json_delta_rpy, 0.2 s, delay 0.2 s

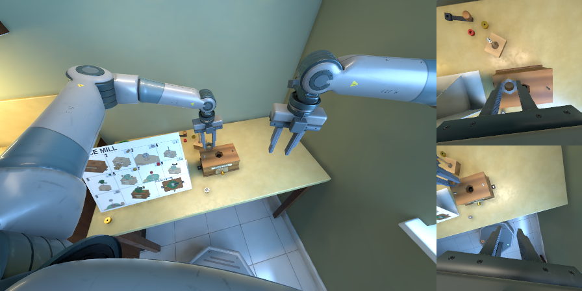R 488 -140 321, 0 0 -100, 0 -100 0, 44. L 623 148 141, 0 0 -100, 42 -91 0, 40. Base. Camera 134 13 710, 65 11 -75, 17 -99 0

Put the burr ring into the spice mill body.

{"right": {"position": {"x": 0.0, "y": -0.7, "z": -0.1}}, "left": {"position": {"x": -1.7, "y": -7.3, "z": -9.3}, "grip": 0.00}}
